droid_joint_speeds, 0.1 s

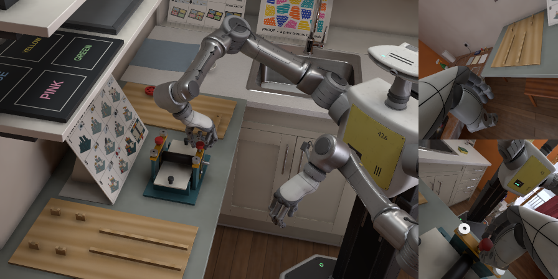R joints 105 74 -104 93 145 -97 -117, 536 -360 162, -1 -2 -100, -87 50 -1, 22, tips 15 31 134, 26 69 135, 6 69 135, -11 46 60. L joints 83 50 -64 140 62 -101 101, 526 58 183, 0 -1 -100, -100 2 0, 30, tips 15 -28 134, 25 -74 135, 7 -73 135, -11 -74 131. Torso joints 726. Base. Camera 1345 787 1235, -48 -64 -60, -83 56 6

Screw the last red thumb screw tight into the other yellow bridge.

[-0.05, 0.03, 0.03, 0.02, -0.01, 0.07, -0.06, 0.93, 0.000, 0.000, 0.000, 0.000, 0.000, 0.000, 0.000, 0.000, 0.000, 0.000, 0.000, 0.000, 0.00, 0.00, 0.00, 0.00, 0.00, 0.00, 0.00, 0.72, 0.000, 0.000, 0.000, 0.000, 0.000, 0.000, 0.000, 0.000, 0.000, 0.000, 0.000, 0.000, 0.000, 0.000, 0.000, 0.00]
